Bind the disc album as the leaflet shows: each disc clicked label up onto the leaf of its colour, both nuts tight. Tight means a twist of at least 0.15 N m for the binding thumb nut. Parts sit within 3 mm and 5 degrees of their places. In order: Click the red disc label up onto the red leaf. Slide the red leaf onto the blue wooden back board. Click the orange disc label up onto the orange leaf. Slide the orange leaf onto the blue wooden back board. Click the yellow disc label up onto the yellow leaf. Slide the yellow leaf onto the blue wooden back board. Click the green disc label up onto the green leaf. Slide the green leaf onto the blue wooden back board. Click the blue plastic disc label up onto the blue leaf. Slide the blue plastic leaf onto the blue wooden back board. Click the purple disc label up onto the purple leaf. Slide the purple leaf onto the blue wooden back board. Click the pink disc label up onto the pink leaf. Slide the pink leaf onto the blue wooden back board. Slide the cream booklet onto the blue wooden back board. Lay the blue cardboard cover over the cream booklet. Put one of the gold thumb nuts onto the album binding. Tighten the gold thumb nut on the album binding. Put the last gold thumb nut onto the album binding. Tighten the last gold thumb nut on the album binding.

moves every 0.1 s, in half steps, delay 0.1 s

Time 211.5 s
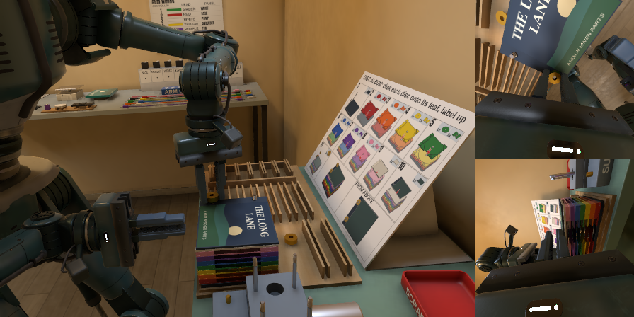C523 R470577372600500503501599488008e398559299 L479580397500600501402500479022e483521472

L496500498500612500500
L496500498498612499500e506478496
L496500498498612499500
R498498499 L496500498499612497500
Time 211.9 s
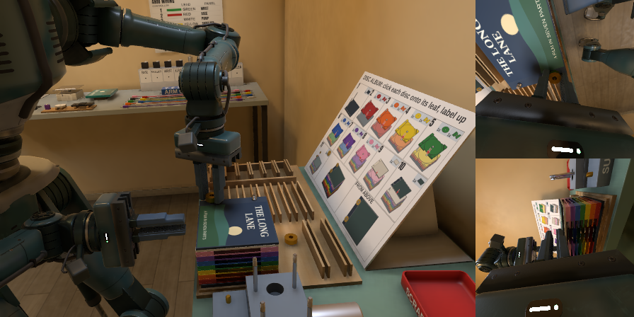C523 R470577371600500503501599488008e398559299 L478580397499600500418499558022e485517471

L498500499499612497500
L498500499500612500500
L498500499500610500500
L497500501500612500500e504480495
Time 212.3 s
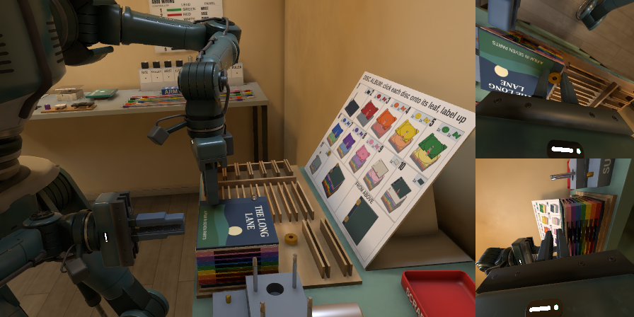C523 R470577371600500503501599488008e398559299 L478580397500600500477500597022e486514471

L497500501500610500500
L497500501500612500500
L497500501500612500500
R500500500 L498500499501612498500
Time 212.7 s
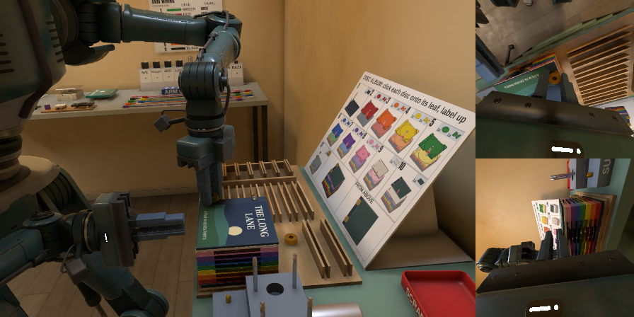C523 R470577371600500503501599488008e398559299 L478580397500600500556500583022e486510471

L500500500501612498500
L500500500500596500514
L498500499500520500510e502492496
L498500499500434500500
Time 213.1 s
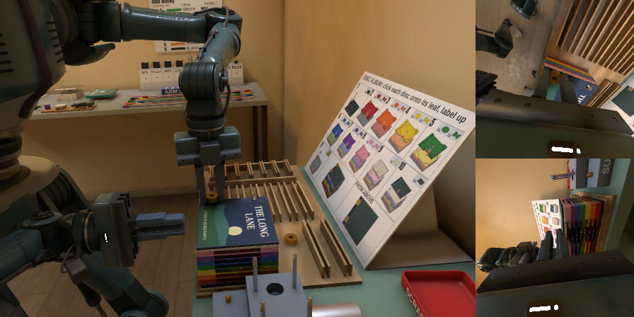C523 R470577371600500503501599488008e398559299 L478580397499600501599500517027e487508470

L498498499500394500500
L500500500500386500500
L500500500500386500500
L501500498500386500500e498510504
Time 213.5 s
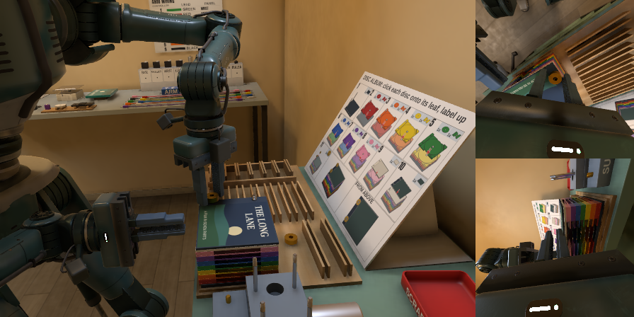C523 R470577371600500503501599488008e398559299 L478580397500600500560500580032e486510470

L501500498500386500500
L501500498500386500500
L500500500499386502500
L500500500500384500500
